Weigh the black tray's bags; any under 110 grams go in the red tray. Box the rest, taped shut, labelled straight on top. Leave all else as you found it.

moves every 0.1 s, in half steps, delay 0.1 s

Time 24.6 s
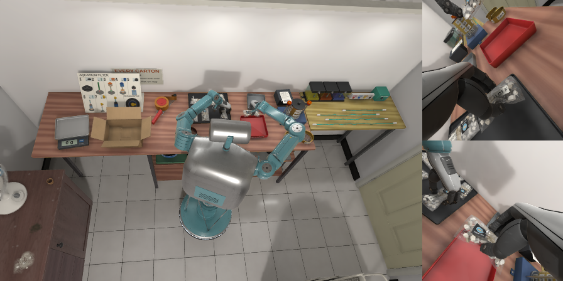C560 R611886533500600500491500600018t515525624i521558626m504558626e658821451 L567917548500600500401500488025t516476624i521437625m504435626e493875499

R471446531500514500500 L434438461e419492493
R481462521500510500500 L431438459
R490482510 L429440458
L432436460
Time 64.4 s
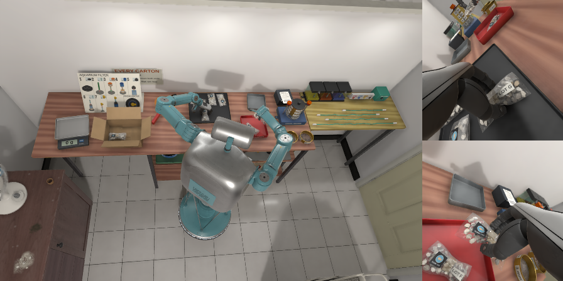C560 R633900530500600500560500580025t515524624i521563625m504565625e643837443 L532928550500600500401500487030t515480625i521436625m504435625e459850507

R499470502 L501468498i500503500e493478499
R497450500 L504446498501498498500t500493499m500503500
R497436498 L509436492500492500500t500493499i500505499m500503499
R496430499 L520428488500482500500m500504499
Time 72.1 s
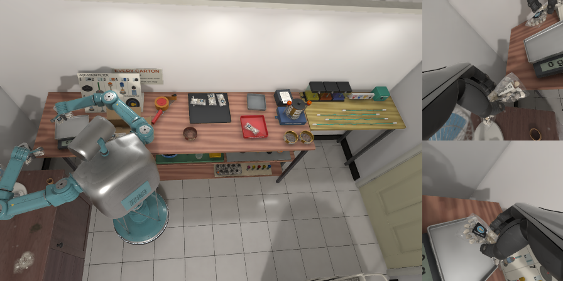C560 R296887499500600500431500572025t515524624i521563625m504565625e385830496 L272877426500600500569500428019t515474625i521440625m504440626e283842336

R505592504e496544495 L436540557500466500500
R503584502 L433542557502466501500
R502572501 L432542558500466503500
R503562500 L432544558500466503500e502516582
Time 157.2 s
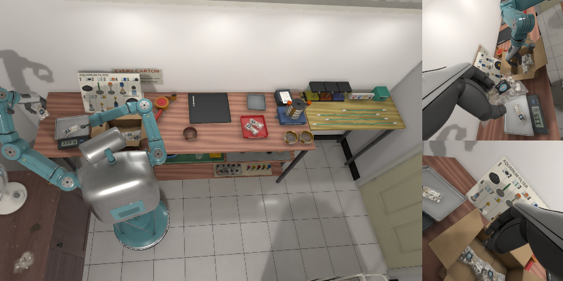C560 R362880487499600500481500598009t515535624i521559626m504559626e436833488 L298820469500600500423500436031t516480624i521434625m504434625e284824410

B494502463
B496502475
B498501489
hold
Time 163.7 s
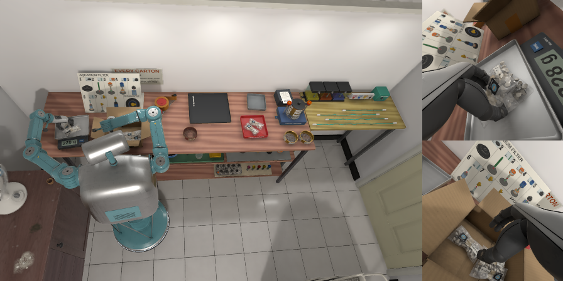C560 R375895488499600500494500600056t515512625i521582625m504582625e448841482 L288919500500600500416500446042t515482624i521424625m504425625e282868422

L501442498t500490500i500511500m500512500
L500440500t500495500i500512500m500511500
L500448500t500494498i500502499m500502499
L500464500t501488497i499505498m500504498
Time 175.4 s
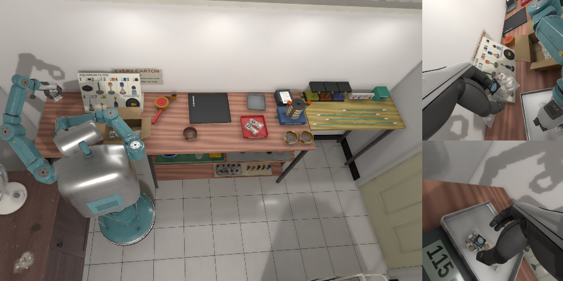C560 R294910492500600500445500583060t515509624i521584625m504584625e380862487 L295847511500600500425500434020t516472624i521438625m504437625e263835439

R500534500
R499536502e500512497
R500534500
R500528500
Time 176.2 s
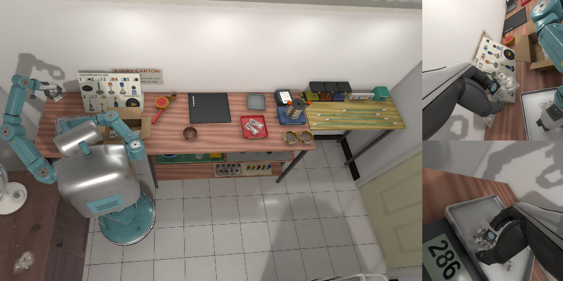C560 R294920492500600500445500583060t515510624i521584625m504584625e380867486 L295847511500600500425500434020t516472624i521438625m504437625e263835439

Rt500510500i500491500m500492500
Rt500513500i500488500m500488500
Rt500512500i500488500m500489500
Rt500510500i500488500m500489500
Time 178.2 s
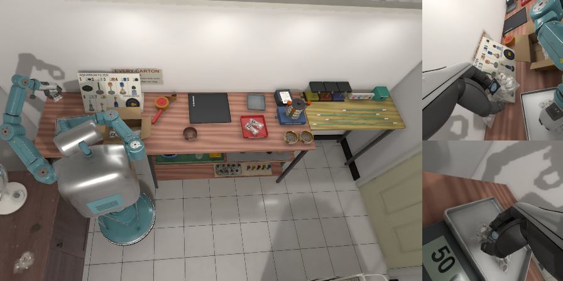C560 R294916492500600500445500583021t515527624i521563625m504563625e380866487 L295847511500600500425500434020t516472624i521438625m504437625e263835439

R500452500
R500446500t501509498
R500446500
R500454500e499468502
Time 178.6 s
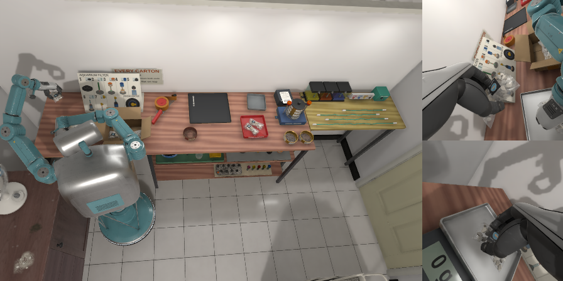C560 R294906492500600500445500583021t515527624i521562626m504563626e380861487 L295847511500600500425500434020t516472624i521438625m504437625e263835439

R500464500e499464502
R500480500e497476500
hold
hold
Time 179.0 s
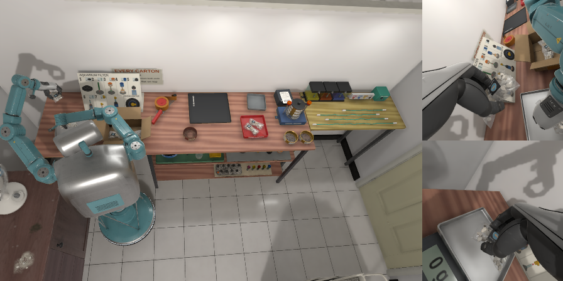C560 R294900492500600500445500583021t515527624i521562626m504563626e380855488 L295847511500600500425500434020t516472624i521438625m504437625e263836439

hold
R514486498500494500500
R528468499500488500500e533472523
R546448500500480500500i500495498e554454535
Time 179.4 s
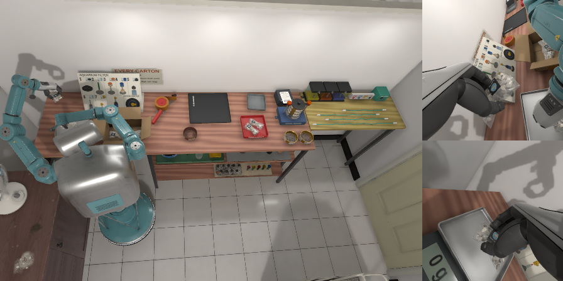C560 R296898492500600500442500582021t515527624i521562626m504563626e381855489 L295847511500600500425500434020t516472624i521438625m504437625e263835439

R560436498500474500500e566462539
R572432498500468500500e579478541
R580432499500466500500e589480539 L500502500
R588444498498466499500 L500518500
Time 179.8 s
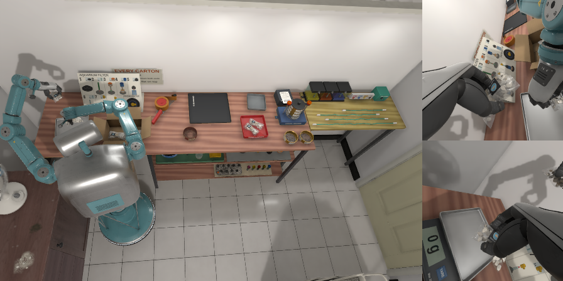C560 R309885492499600500427499569020t515527624i521561625m504563626e394847497 L295847511500600500425500434020t516472624i521438625m504437625e263835439

R596458496500466497500 L500536500
R602476499500466497500 L500558500
R605488498498466499500 L500570500
R605496498498466499500 L500562500
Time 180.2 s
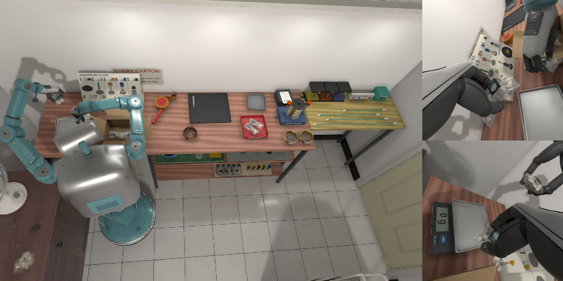C560 R327878491500600501414500551020t515527624i521561625m504563626e415846503 L295854511499600500425500434020t516472624i521438625m504437625e260840438

R605500498498466499500e615518498 L498544499
R605510498498466499500e618520488 L500524500
R604522497500466500500
R598536498501466498500
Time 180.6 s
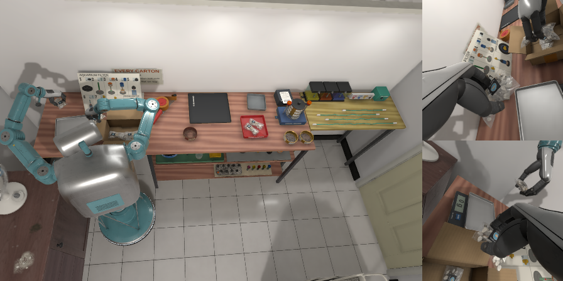C560 R352878491499600500403499526020t515527624i521561625m504563626e440850503 L295865511500600500425500434020t516472624i521438625m504437625e258846436

R592550498500466497500
R582562498498466499500
R572572498498468499500
R554578499498476499500
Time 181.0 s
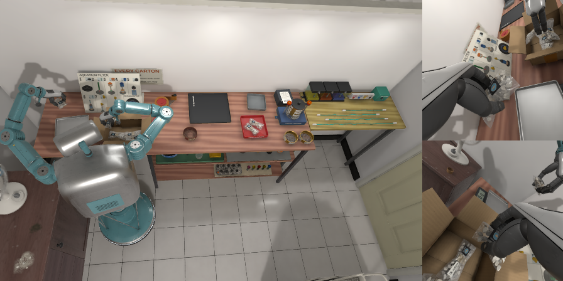C560 R370890490499600500400499501020t515527624i521561625m504563626e462859496 L295865511500600500425500434020t516472624i521438625m504437625e258846436

R536582500501486498500
R518586499
R507584501
R502574501
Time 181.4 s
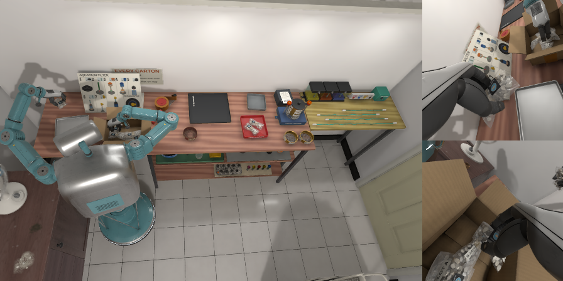C560 R377908490500600500400500492020t515527624i521561625m504563626e472866489 L295865511500600500425500434020t516472624i521438625m504437625e258846436

R500562500
R500546500500500500500e500512497
R500534500i500496499
Rt500503499i500502500m500502499
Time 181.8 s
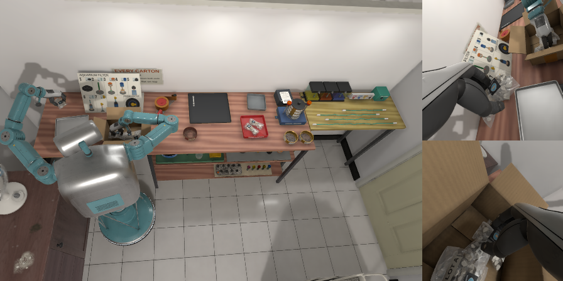C560 R377920490500600500400500492020t515527624i521561625m504563626e472871487 L295865511500600500425500434020t516472624i521438625m504437625e258846436

R500504500t500493500i500512501m500512500
Rt500486500i500519500m500517500
Rt500486500i500516500m500515500
Rt500489500i500512499
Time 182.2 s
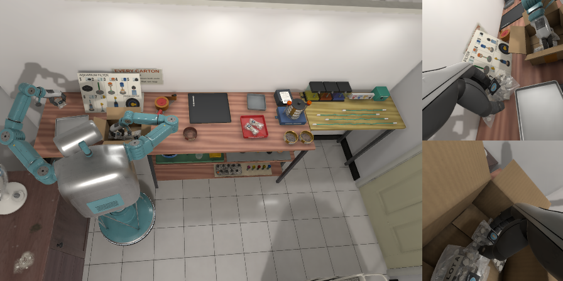C560 R377921491500600500400500492044t515517625i521576626m504576626e472872487 L295865511500600500425500434020t516472624i521438625m504437625e258846436

Rt500495500i500504500
Ri501500500m500501500
Ri500498500
Rt500501500
hold
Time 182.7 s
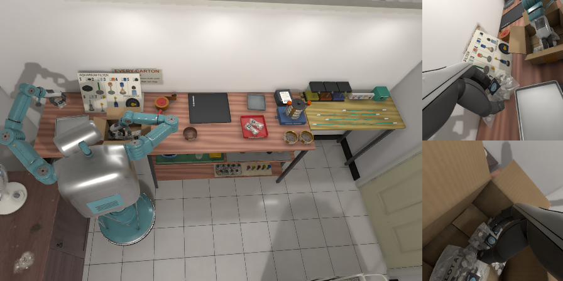C560 R377921491500600500400500492057t515511624i522583625m504582626e472872487 L295865511500600500425500434020t516472624i521438625m504437625e258846436

hold
R501484498 L493514509500502500500
R500464500 L484534518
R500440500 L474556530500504500500
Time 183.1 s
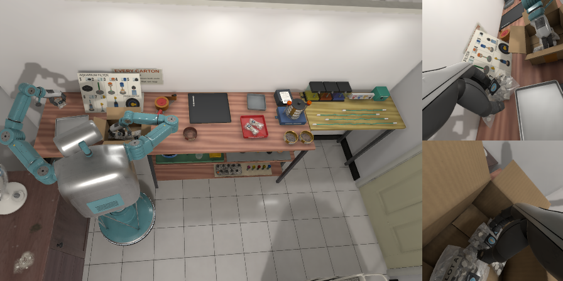C560 R377920490500600500400500492056t515512625i521582625m504582626e472871487 L294866512500600500424500435020t516472624i521438625m504437625e258847436

R500422500 L467572535500508500500
R500414500 L470586519500510500500e502536504
R500418500 L475594496500510500500e487542485
R498436499 L488588463502508501500e467548461
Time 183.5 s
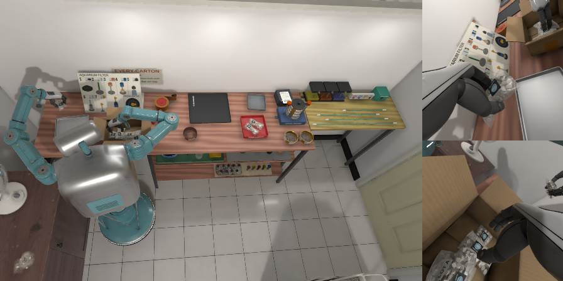C560 R377905491500600500400500492056t515512625i521582625m504582626e472866488 L288880518500600499421500439020t516472624i521438625m504437625e259853439

R498456499 L501578440502508501500e457548444
R500478500 L507572429500508500500e458544437
R500492500 L509570433498508499500e467538441
L507570452e480532457
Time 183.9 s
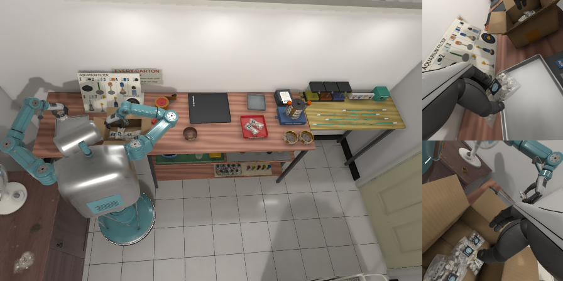C560 R377895490500600500400500492056t515512625i521582625m504582626e471862490 L287898507499600500417500444020t516472624i521438625m504437625e252863428

L504568475500502500500
L502562491
L500556497
L499544502
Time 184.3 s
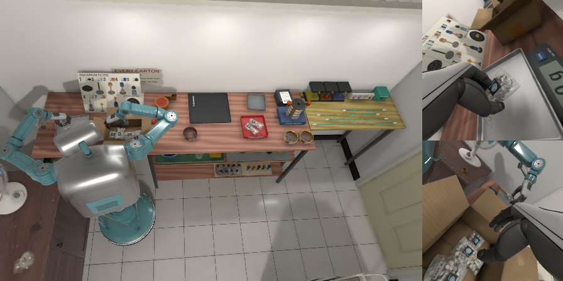C560 R377895490500600500400500492056t515512625i521582625m504582626e471862490 L289913500499600500416500446020t516472624i521438625m504437625e249870421

L500534500i500502499
L500518500t500499499i500497500m500497500
L500506500t500510500i500486501m500487500
Lt499517500i500480501m500481500
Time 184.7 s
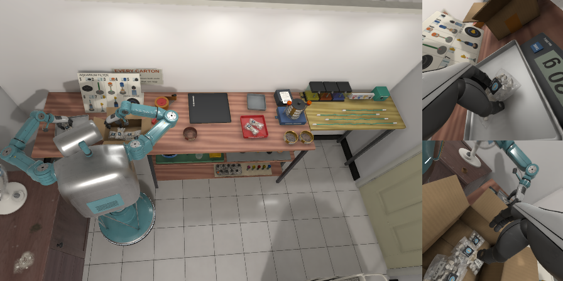C560 R377895490500600500400500492056t515512625i521582625m504582626e471862490 L288920500500600500416500446021t516472624i521437625m504436625e250873421

Lt500516500i500483500m501483500
Lt500512500i501487500
Lt500505500i500495500m500496500
Lt500501500i501500500
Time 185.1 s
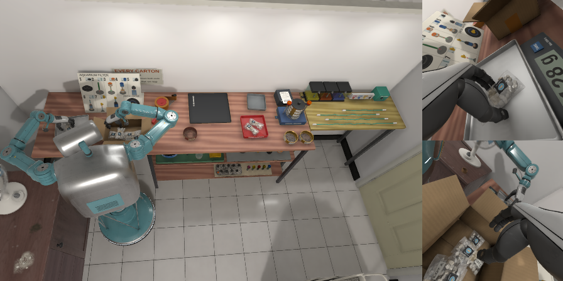C560 R377895490500600500400500492056t515512625i521582625m504582626e471862490 L288920500500600500416500446059t515490625i521416625m504416625e250873421

Lt500499500i500502500
hold
Lt500499500
hold
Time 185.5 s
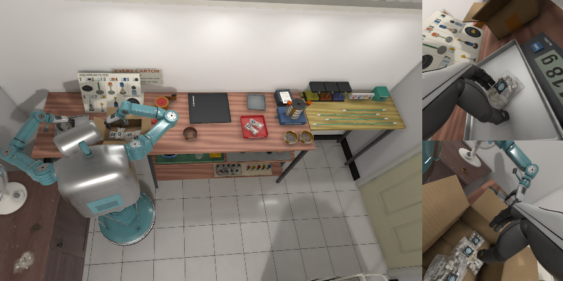C560 R377895490500600500400500492056t515512625i521582625m504582626e471862490 L288920500500600500416500446061t515491625i521415626m504416625e250873421

hold
L500502500t500495500i500505500m500506500
L500504500t500490500i500511500m500511500
Lt500489500i500512500m500512500
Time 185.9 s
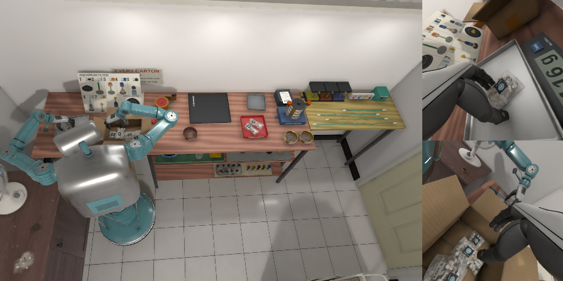C560 R377895490500600500400500492056t515512625i521582625m504582626e471862490 L288920500500600500416500446058t515490625i521417626m504416625e250873421

R502498504499502502500t500497500i500503500m500503500 L500500500t500489500i500512500m500512500
R509492517496508505500t500491500i500509500m500508500 L498484499t500490500i500513500m500512500
R517484536494514508500t500486500i500514500m500513500 L500462500t500489500i500514500m500513500
R527474556490522510500t500483500i500516500m500516500 L503446502i500508499m500506499
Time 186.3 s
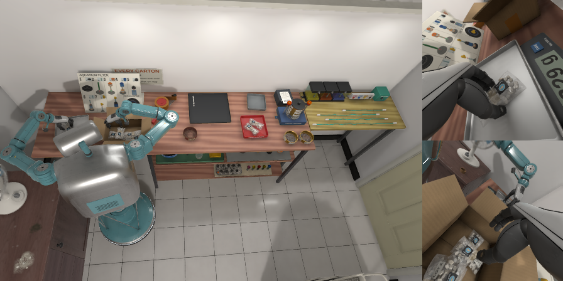C560 R378894492499600499400499495062t515509625i521585625m504586626e472861489 L288919500500600500416500446034t515480625i521430626m504431626e250873421

R535466573487528513500t500484499i500515499m500516500 L511440506500498500500t500500499i500509499m500507499
R539464581486532515500 L526436515498488499500t500492498m500504498e502468517
R540464582486532515500i500504499 L542432525500478500500t501487497i499509498m500505498e506464525
R541464580488532516500 L557430531500470500500e513464533
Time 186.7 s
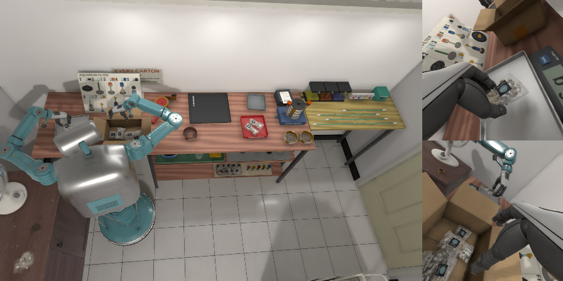C560 R384887506489599491401490514096t515490624i521605624m504604626e478860484 L291907502500600500418500442028t515481625i522437626m504438626e250868423

R538466575488530516500 L563428536500466500500
R531472562490524513500 L565428538500466500500
R521480544492518507500 L565428538501468498500
R512490524496510505500 L563432536501468498500
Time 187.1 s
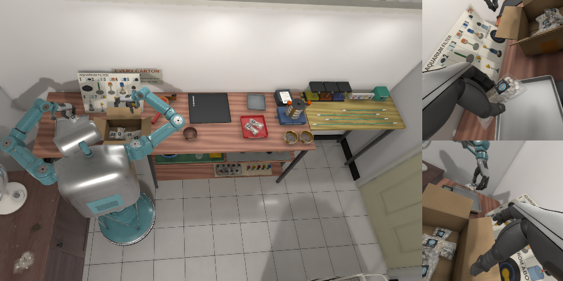C560 R391880521476596486408482536096t515488623i521606624m504606626e481859481 L304892509499600499434499425022t515476625i521439626m504439625e254860432

L557436534500470500500
L546450526500476500500
L531464516500484500500
L514482508501492498500
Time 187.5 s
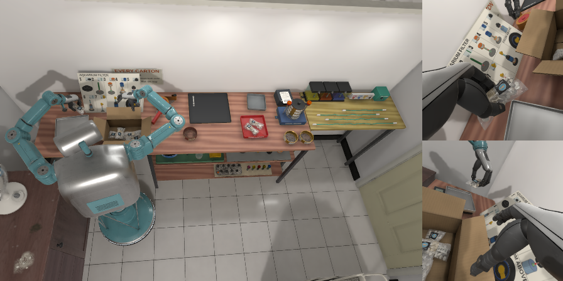C560 R393879524473595485410481540096t515488623i521606624m504606626e481859481 L316879516500600500451499413022t515476625i521439626m504439625e262852441

hold
hold
hold
B497499500
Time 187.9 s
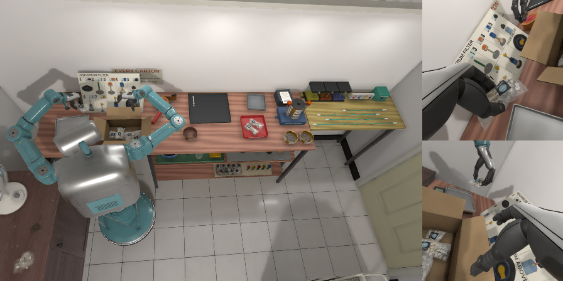C560 R392879524473595485410481540096t515488623i521606624m504606626e481859481 L317877517500600500454500411022t515476625i521439626m504439625e263850442

B488497501
B475493502
B463490503
B453487504
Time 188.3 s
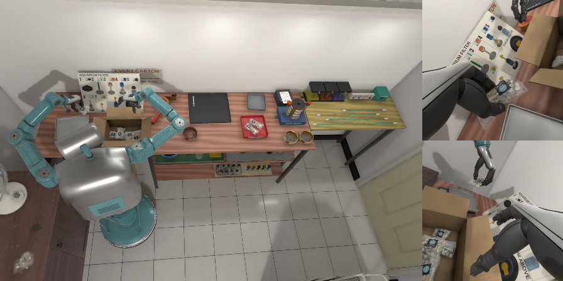C560 R396879518474595485410481540096t515488623i521606624m504606626e484859477 L321877511501600500454500411022t515476625i521439626m504439625e266850437

B446485505
B443484505
B443485505
B445485504
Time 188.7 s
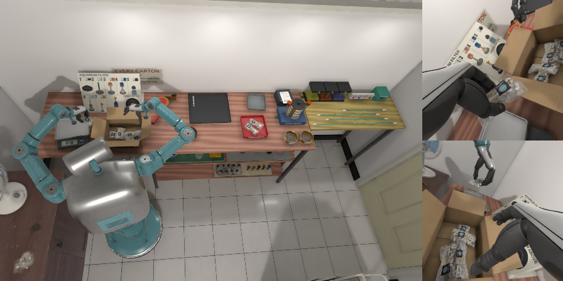C560 R410879498474595485410481538096t515488623i521606624m504606626e497859459 L334877490500600500455500411022t515476625i521439626m504439625e280850416

B451487504
B460489504
B470492503
B482495501
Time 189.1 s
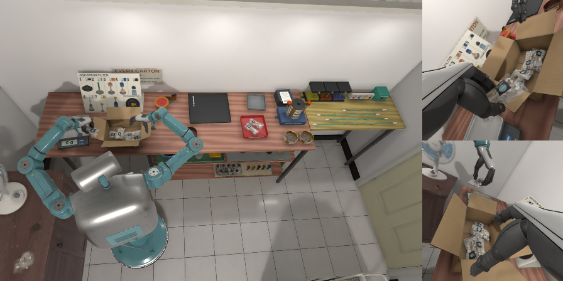C560 R420879482474595485409481537096t515488623i521606624m504606626e510859442 L345876473500600500456500410022t515476625i521439626m504439625e293850396

hold
hold
hold
hold
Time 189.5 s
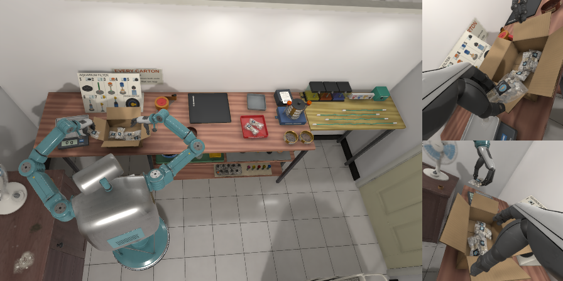C560 R422879479474595485409481537096t515488623i521606624m504606626e513859438 L347877470500600500457500410022t515476625i521439626m504439625e295850392

hold
hold
hold
R508500519498506503500 L513508510500492500500
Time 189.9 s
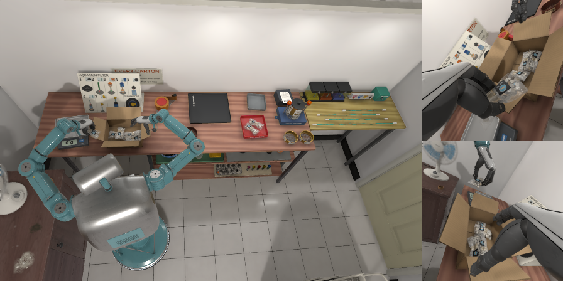C560 R422879479474595485409481537096t515488623i521606624m504606626e513859438 L347877469500600500456500410022t515476625i521439626m504439625e295850392

R518500542495514509500 L528516519500484500500
R528504568495524514500 L545528530500476500500
R536510584492530517500 L556536539500470500500
R539522586492532519500 L564542542500466500500
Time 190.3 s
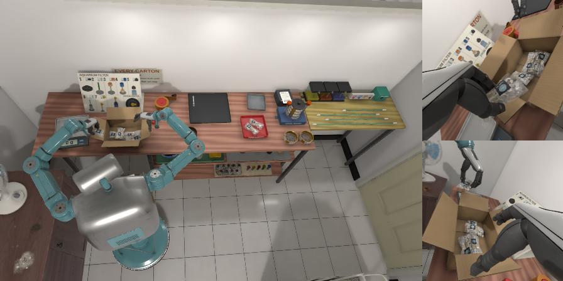C560 R426879489465593485416476549096t515488623i521606624m504606626e513860438 L354881474500600500469500405022t515476625i521439626m504439625e299851396

R536536584494532521500 L565542543500466500500
R535550578495532519500 L564542542502466501500
R530556572496530518500 L559542541502466501500
R524548557499526514500 L550550534502470501500e568510530
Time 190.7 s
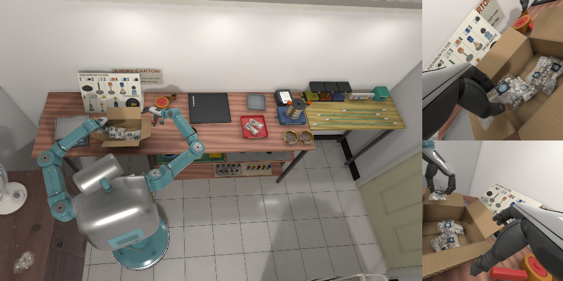C560 R433887506449586490433468568096t515488623i521606624m504606626e513863437 L367890483500600500494500400022t515476625i521439626m504439625e313853406

R516534538500518510500 L539560528500478500500
R508518519501510506500 L523570516500488500500
L511578506
R500500500500500500500 L502570501
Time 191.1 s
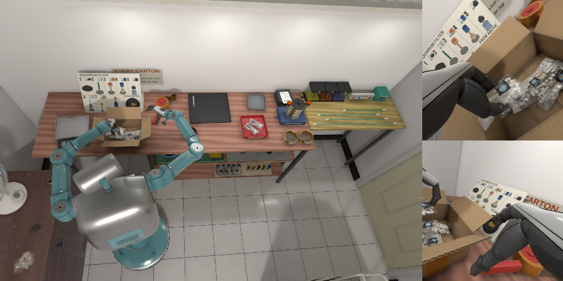C560 R436894514443582496444464575096t515488623i521606624m504606626e513867437 L375904488500600499508499400022t515476625i521439626m504439625e326857411

L500556500
L500542500
L500532500i500505498
L500518500t500496499i500499499m500497500
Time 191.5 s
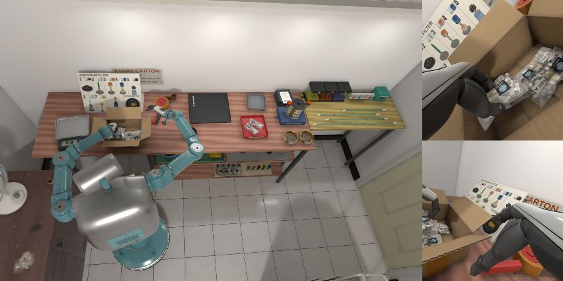C560 R436894514443582496444465575096t515488623i521606624m504606626e513867437 L375915488500600500507500400022t515476625i521439626m504439625e326864410

Lt500505500i500487500m500487501
Lt500511499i500480500m500482500
Lt500511500i500482500m501483500
Lt500509499i500488499m501488499
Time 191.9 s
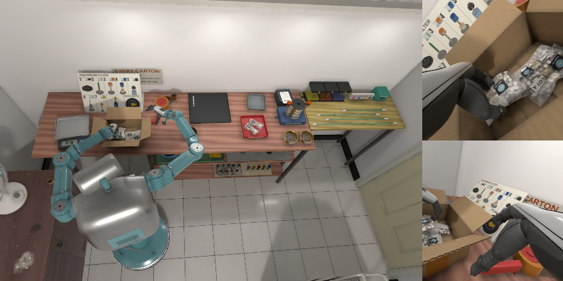C560 R436894514443582496444465575096t515488623i521606624m504606626e513867437 L375917488500600500507500400045t515484624i521424626m504424625e327866410

Lt500504500i500496500m500496500
Lt500501500i500501500
Lt500499500i500502500m500502500
Li500501500
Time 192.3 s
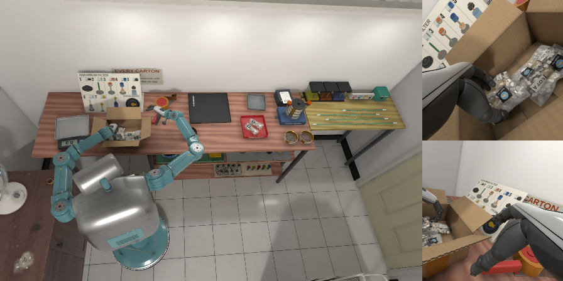C560 R436894514443582496444465575096t515488623i521606624m504606626e513867437 L375917488500600500507500400057t515489624i521418625m504417625e327866410

hold
hold
L500480500e496482502
L500458500
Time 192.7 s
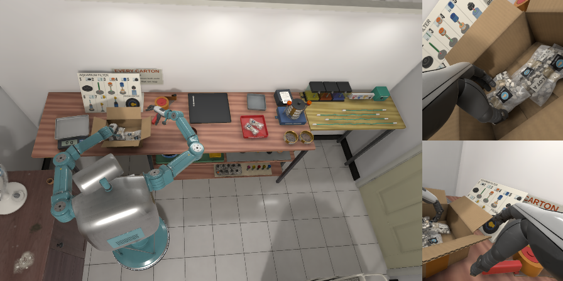C560 R436894514443582496444465575096t515488623i521606624m504606626e513867437 L375916488500600500507500400056t515489624i521418625m504418625e327866410

L500430500
L497414498501500498500t500497500i500503500m500502500
L476412492502500491500t500492500i500508500m500508500
L451426485502502484500t500488500i500512500m500512500
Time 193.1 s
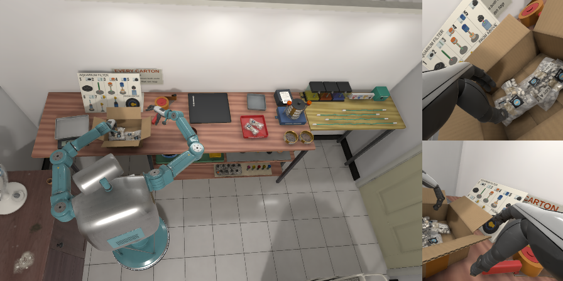C560 R436893514443582496444465575096t515488623i521606624m504606626e513867437 L374903488500600500507500400055t515488624i521418625m504418625e325858410

L423446478503506477500t500489500i500512500m500512500e409492460
L405466472505508471500t500490500i500512500m500512500e393506442
L396476467507508468500t500491500i500510500m500510500
L395480469506508466500t500491500i500505500m500505500
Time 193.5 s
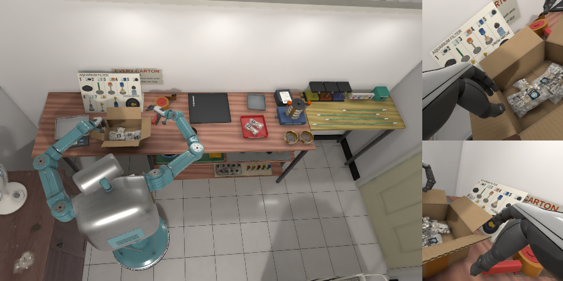C560 R436894514443582496444465575096t515488623i521606624m504606626e513867437 L358891483519598504503503400025t515475624i521434625m504434625e308856402

L397484476506508466500t500497500i500504500m500504500
L404494486506508466500t500497500
L418516507504508465500t500499499i500503499
L432538528504508465500t501494498i500505498m500502499
